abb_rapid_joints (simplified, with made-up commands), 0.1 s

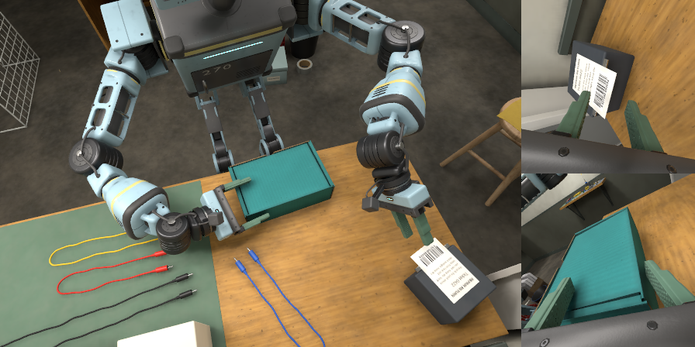R joints 101 37 -70 76 -36 69 -64, 568 -78 73, -21 94 -27, 95 13 -27, 90. L joints 128 26 -96 70 50 -64 -21, 786 220 102, 74 19 -64, -62 -16 -77, 45. Torso joints 333. Base. Camera 892 -125 763, -49 11 -87, 32 94 -7
T_ROB_R: MoveAbsJ [101.0,36.8,-69.5,75.7,-36.1,68.8,-63.9], v10, fine, tool0;
T_ROB_R: g_MoveTo 90.4;
T_ROB_L: MoveAbsJ [127.6,25.9,-96.0,69.7,50.2,-64.5,-21.0], v10, fine, tool0;
T_ROB_L: g_MoveTo 45.1;
Set_torso [332.8];
Set_base [0.0,0.0,0.0];

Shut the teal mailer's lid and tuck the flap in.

T_ROB_R: MoveAbsJ [100.8,36.7,-69.7,75.6,-36.5,68.7,-64.3], v40, fine, tool0;
T_ROB_R: g_MoveTo 90.2;
T_ROB_L: MoveAbsJ [127.6,25.9,-96.0,69.5,50.2,-64.4,-21.1], v10, fine, tool0;
Set_base [-0.2,0.2,0.0];
